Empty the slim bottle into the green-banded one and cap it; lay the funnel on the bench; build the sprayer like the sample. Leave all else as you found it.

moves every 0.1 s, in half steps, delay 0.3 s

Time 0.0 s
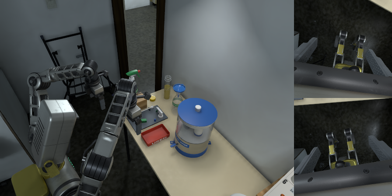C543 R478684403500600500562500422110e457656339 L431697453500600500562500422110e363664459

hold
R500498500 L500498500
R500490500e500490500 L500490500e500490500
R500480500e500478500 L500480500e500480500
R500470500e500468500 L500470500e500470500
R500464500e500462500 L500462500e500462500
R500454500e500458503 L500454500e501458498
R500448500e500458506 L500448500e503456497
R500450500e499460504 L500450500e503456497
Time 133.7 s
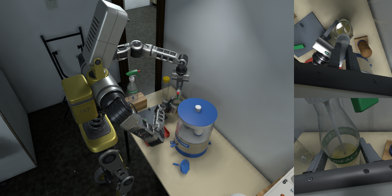C543 R552768524563539567573499431068e506726419 L550732522499600499592500461013e481665536

L500500500499538502500
L500500500499536502500
L498500499500536500500
L498500499500536500500
L500500500499536502500
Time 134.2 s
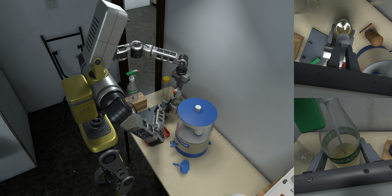C543 R552768524563539567573500431068e506726419 L550732522499600500568501426013e481666535

L500500500499536502500
L497500500500538500500
L497500500500538500500
L499500502499536502500
L500500500499536502500
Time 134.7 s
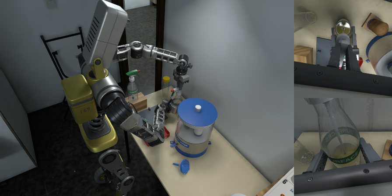C543 R552768524563539567573499431068e506726418 L550732522499600500542500409013e481666536

L498500499500536500500
L498500499500532500500
L499500502500520500500
hold
hold
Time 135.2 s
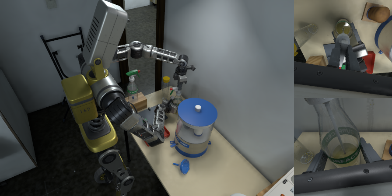C543 R552768524563539567573499431068e506726419 L550732522499600500511500401013e480666536

L500500500500500503533
hold
L500500497500500500500
hold
L499496502
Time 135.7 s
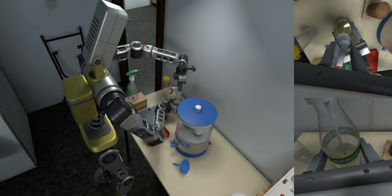C543 R552768524563539567573500431068e506726419 L550732522498600500507500400046e481666535

L502480501
L502466501500494500500
L500470500500478500500
L498482499500460500500
L500492500500438500500
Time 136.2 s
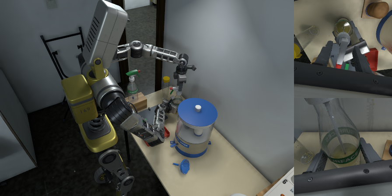C543 R552768524563539567573500431068e506726419 L550729522499600500509500400046e480664536

L500498500500418500500
L500500500500408500500e501490498
L500500500500404500500
L500500500500402500500
L498502499500402500500
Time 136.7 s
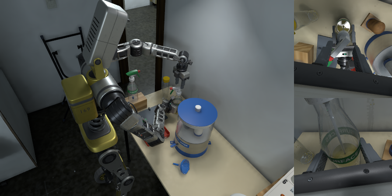C543 R552768524563539567573500431068e506726419 L550726522499600499565500424046e480662536

L500500500500402500500
L500500500500402500500
L500500500500402500500
L500500500500402500500
L500498500500402500500
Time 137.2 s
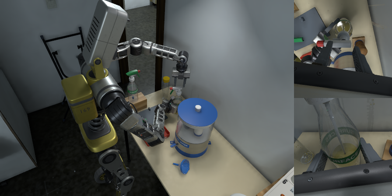C543 R552768524563539567573500431068e506726419 L550726522500600499600500504046e480661537

L500498500500402500500
L500500500500402500500
L500502500500402500500
L500500500500408500500
R500500500500500500490 L500500500500418500500
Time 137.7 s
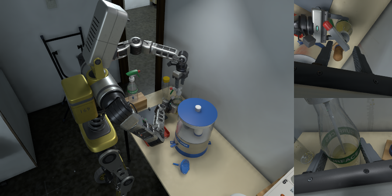C543 R552768524563539567573500431069e506726419 L550726522501600499550500586046e480660537

L500506500500438500500e504494495
L498514499500458500500
L500526500500478500500
L500534500
L501522498
